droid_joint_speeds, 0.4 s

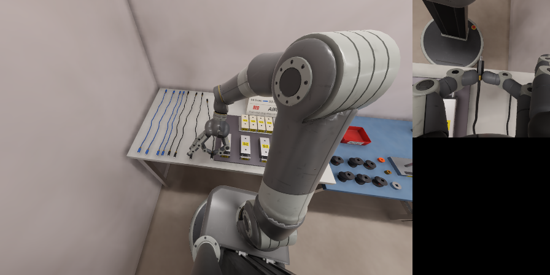R joints -18 18 9 120 -10 87 -105, 306 210 942, -57 4 -82, -11 99 13, 5, tips 0 -17 158, 30 105 172, 0 12 161, -30 102 173. Torso joints 691. Base. Head 13 57. Camera 8 172 1547, 53 12 -84, 22 -98 0

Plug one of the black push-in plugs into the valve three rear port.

[0.26, -0.45, -0.13, 0.18, -0.28, 0.14, -0.36, 1.00, 0.000, 0.005, -0.002, 0.000, 0.004, -0.003, 0.000, -0.008, -0.005, 0.000, 0.003, -0.002, 0.000, 0.000, 0.000, 0.000, 0.00, 0.00]
